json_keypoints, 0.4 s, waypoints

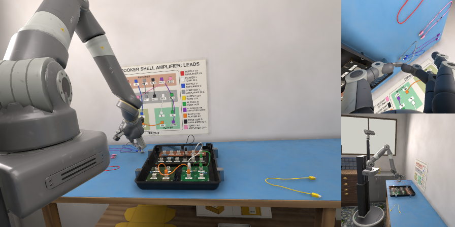R 557 207 120, 44 41 -80, 11 86 50, 17, tips 0 -23 158, 30 94 176, 0 18 160, -30 95 176. Base. Camera -128 -424 437, 85 50 -19, 49 -87 -8
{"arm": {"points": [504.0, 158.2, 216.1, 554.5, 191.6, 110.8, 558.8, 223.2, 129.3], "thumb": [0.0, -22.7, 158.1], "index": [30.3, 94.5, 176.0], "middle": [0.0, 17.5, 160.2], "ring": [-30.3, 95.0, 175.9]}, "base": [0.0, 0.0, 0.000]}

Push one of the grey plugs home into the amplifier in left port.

{"arm": {"points": [434.0, 182.0, 183.5, 479.5, 188.5, 72.1, 487.9, 207.8, 78.9], "thumb": [0.0, -17.8, 156.1], "index": [30.3, 94.3, 175.9], "middle": [0.0, 10.1, 156.3], "ring": [-30.3, 95.4, 175.8]}}
